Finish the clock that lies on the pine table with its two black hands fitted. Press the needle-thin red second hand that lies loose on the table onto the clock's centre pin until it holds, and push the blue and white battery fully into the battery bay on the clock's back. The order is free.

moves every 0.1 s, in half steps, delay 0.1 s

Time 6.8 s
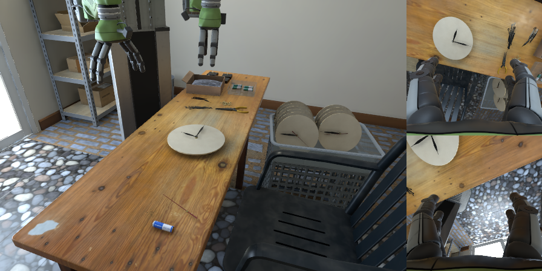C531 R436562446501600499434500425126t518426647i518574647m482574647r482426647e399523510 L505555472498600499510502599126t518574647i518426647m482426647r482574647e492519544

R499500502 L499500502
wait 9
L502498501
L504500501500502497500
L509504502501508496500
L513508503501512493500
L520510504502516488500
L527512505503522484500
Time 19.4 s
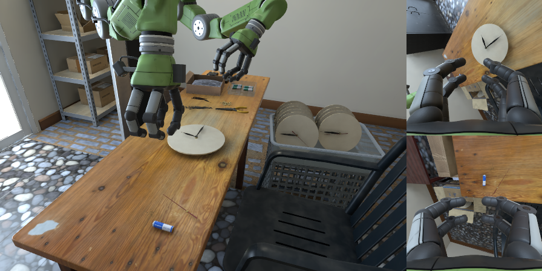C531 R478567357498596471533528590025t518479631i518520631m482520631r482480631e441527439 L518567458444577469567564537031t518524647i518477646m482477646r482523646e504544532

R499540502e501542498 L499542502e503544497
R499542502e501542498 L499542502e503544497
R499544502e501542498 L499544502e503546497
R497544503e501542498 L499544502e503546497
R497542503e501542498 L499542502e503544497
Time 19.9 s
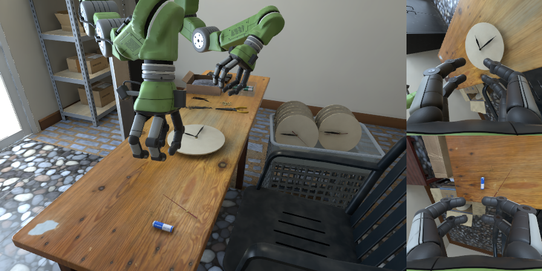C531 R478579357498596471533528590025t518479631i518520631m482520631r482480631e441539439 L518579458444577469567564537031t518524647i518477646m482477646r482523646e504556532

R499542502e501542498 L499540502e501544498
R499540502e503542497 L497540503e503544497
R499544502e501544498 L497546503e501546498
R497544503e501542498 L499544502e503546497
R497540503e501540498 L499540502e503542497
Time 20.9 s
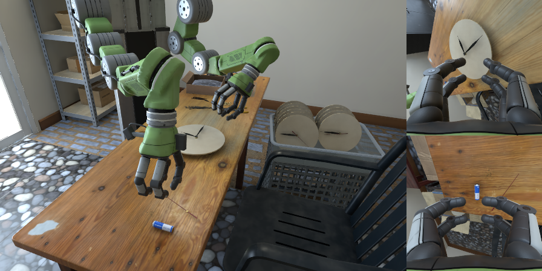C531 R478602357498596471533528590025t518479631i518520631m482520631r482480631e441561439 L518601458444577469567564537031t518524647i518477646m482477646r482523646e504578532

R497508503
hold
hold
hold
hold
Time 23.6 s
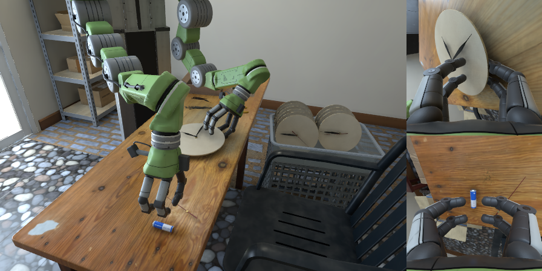C531 R479611356494597475532525591025t518479631i518520631m482520631r482480631e443560437 L511617453444577469568564537030t518523646i518477646m482477646r482523647e502590532

R497536487502502504500 Lr500495500
R497542487 L499502502499498502500t500495500i500504500m500504500r500495500
R496536492500500500500 Lt500496500i500504500m500504500r500495500
R495530496 L499496502497500503500t500496500i500504500m500504500r500495500
R497522497t500504500i500497500m500497500r500503500 L499494502496500507500t500495500i500504500m500504500r500495500
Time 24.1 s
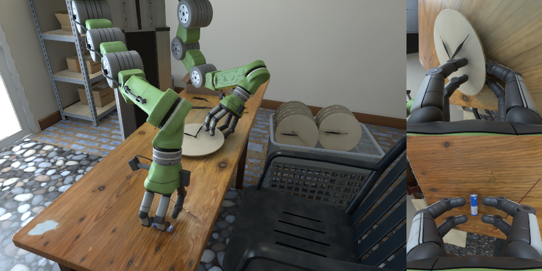C531 R478620353492597477533524591025t518479631i518520631m482520631r482480631e443555434 L511617453443576469567565537020t518517647i518482646m482482646r482517647e502590532

R498512499t500506500i500495500m500495500r500505500 L500490503493500512500t500501500i500501500m500504500r500495500
Ri500495500m500495500r500505500 L500488503492500516500i500499500m500504500r500495500
Rt500504500i500495500m500495500r500505500 L502484504490500518500m500504500r500495500
R496498505i500495500m500495500r500505500 L503482503489500519500m500504500r500494500
Rt500502500i500495500m500495500r500505500 L503480503489500519500m500504500r500494499
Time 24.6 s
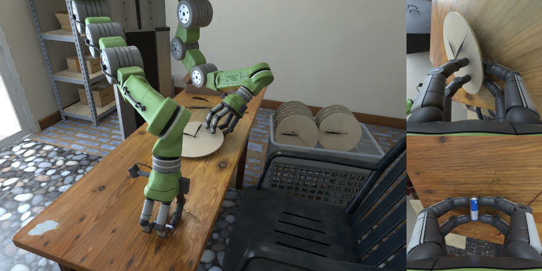C531 R478622352493597476533525591013t518486631i518515631m482515631r482485631e444553433 L511614454434566464558575532019t518518647i518482646m482487646r482511647e503590533

Rt500503500i500495500m500495500r500505500 L502478504488500521500m500504500r500494499
Rt500504500i500495500m500499500r500501500 L502476504488500521500m500502500r500499499
R497496503t500502498i500494497m500494497r500506497 L505474504489500519500t500487495i500518493m500517492r500481491
R499484507t500510493i500483488m500482488r500518488 L505470504492500516500t500475487i500535480m500534478r500465476
R499468510t500517486i500473477m500473478r500527478 L505468504491500514500t500468480i500543469m500543465r500456463
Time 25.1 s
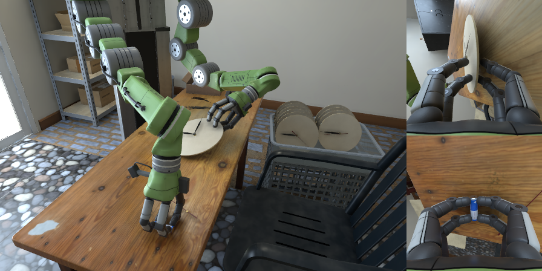C531 R478622352493597477532525591008t518487631i518511632m482512631r482488631e444554434 L512607454424549458543587524005t518511644i518490644m482491646r482506646e505589533

R500460513t500519485i500471474m500470474r500530474 L502468504494500510500t500476485i500533477
R498458514m500471475r500530475 L502460504499500507500t500478486i500532478
R497460516 L500434500509494508500t500478487r500458466
R496462515500500497500 L500412497521488512500
R492464516498500496500 L495426493536480522500i500533477
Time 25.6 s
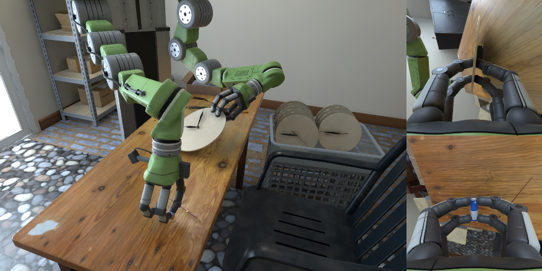C531 R479611355494597476533525591008t518488631i518512631m482512631r482487631e443559436 L513592454421543456532590529000t518507642i518493642m482492645r482505645e507582532

R485466518497498495500 L492452491551472530500e509488489
R479470522495498493500 L492468485556468533500e509506486
R476472522494498492500 L491472480556468533500e510504485
R476472522494498492500 L489474473556466533500e510500482
R474474522495496491500 L486476470556466533500
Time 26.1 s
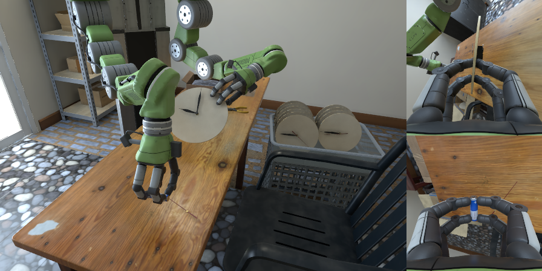C531 R475604360500596471533527591008t518488631i518512631m482512631r482487631e437569442 L511583450421542455499571570000t518507642i518494642m482492645r482505645e508580529

R474474522495496491500 L486478467556466533500e507496482
R474474522495498491500 L485482464554466535500e507500480
R475474521494498492500 L485486462554466535500e507502480
R475474521494498492500e488512508 L485490462554466535500e501492483
R476476522495498491500e479516516 L484494460554466535500e499494492
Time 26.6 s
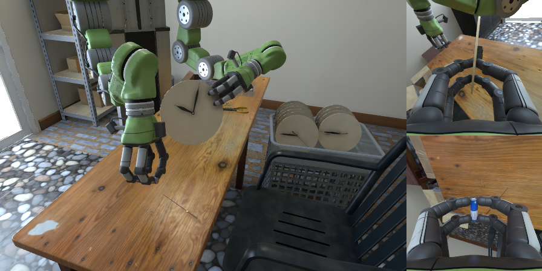C531 R468597365509594466532530590008t518488631i518512631m482512631r482487631e431576447 L508579440422542453459522588000t518507642i518494642m482492645r482505645e510579524

R475476524495498491500e487510510 L484498460553464534500e498496483
R475474524495496491500e480518515 L484502460553464534500e500504482
R478476520494496492500e480514515 L484504460554466535500e501508490
R486486514497498495500 L484510460553466536500t500479487i500533476m500543465
L485512464553466536500
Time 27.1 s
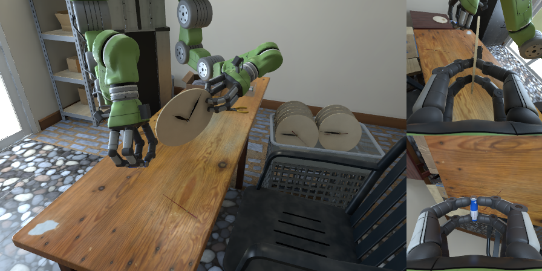C531 R463591370517590461533532589008t518488631i518512631m482512631r482487631e426580451 L503579428424542450436464568000t518507642i518494642m482492645r482505645e510578519

R499498502 L489518467553466536500
L489520470553466536500
L489522473552466538500
L490522478552466538500
L492526485553466536500
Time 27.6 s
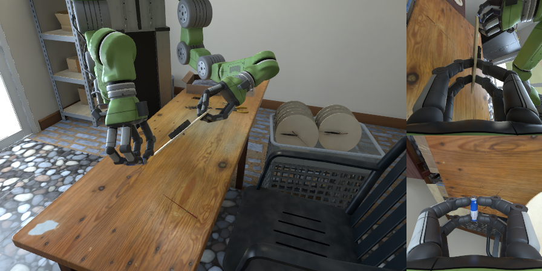C531 R463591371518591461533532589008t518488631i518512631m482512631r482487631e426580451 L500586419426542448445417513000t518507642i518494642m482492645r482505645e509576517

R499498502 L495534491551468535500
L506558499539476528500
L517582511529484519500
L524586518516490508500
L525572521506496499500
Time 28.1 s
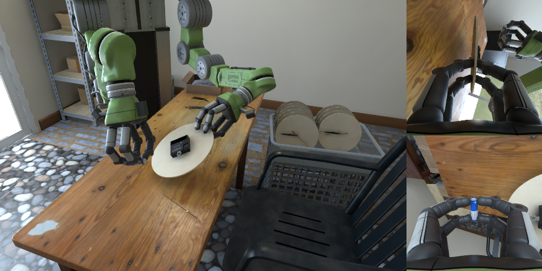C531 R462591371518591461533532589008t518488631i518512631m482512631r482487631e426580451 L502600419426543448465410475000t518507642i518494642m482492645r482505645e508578518

L519554518
L513540513501500496500
L506520505
hold
L499500502501500498500t500480488i500534475m500544463r500459467
